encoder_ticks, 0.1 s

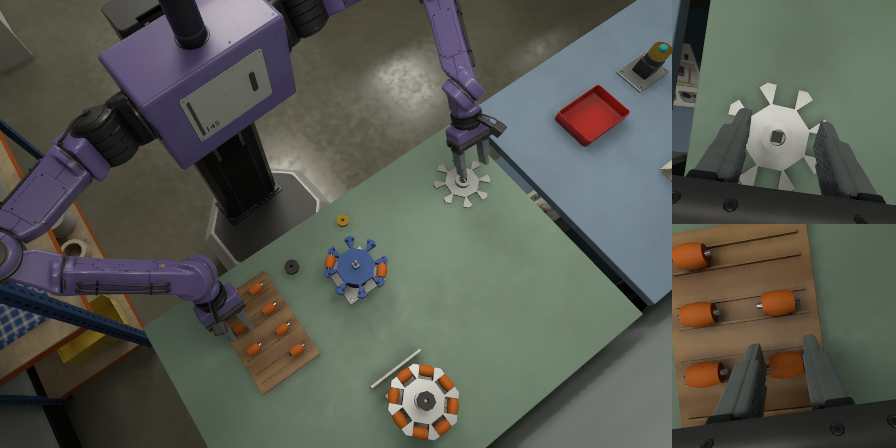R joints 114 73 39 129 32 63 57, 460 -290 47, 45 -2 -89, -4 -100 0, 35. L joints 126 84 39 113 60 55 11, 526 393 105, 50 -7 -87, -14 -99 0, 57. Torso joints 765. Base. Camera 755 -202 1133, -30 21 -93, 64 76 -3
3348,2874,2496,3514,2417,2760,2691,35,3487,3003,2494,3334,2730,2677,2179,57,765,0,0,2048

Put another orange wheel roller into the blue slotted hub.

3335,2867,2495,3507,2407,2747,2707,35,3487,3004,2494,3334,2729,2677,2178,57,765,0,0,2048
